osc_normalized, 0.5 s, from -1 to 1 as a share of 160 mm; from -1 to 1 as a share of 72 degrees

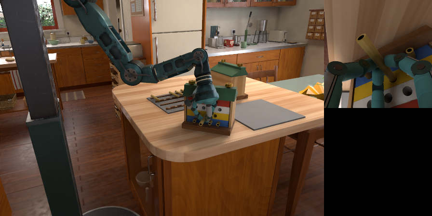R 475 -248 987, 17 17 -97, 27 94 21, 9, tips 0 -10 150, 17 10 153, -8 5 149. Base. Camera -23 -971 1377, 36 86 -37, 92 -40 -3

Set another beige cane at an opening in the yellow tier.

[0.020, 0.020, -0.001, 0.000, 0.000, 0.000, 1.00, -0.006, -0.006, 0.006, 0.031, 0.018, 0.024, -0.014, -0.018, 0.005, 0.000, 0.000, 0.000]
